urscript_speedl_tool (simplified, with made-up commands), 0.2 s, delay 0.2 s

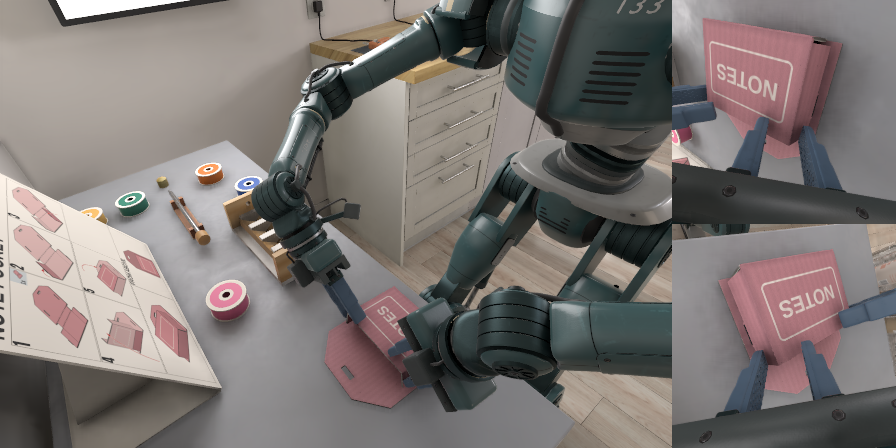R -17 468 364, 45 79 -41, 38 -59 -71, 36. L 53 470 271, -38 85 37, 41 51 -76, 32. Camera 1293, -5 63 78, 100 9 0

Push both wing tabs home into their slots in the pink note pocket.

right: speedl(in_tool([0.002, 0.001, 0.001, 0.00, 0.00, 0.00]), a=5)
right: rq_move(171)
left: speedl(in_tool([-0.001, 0.005, 0.004, 0.26, 0.00, 0.01]), a=5)
left: rq_move(180)
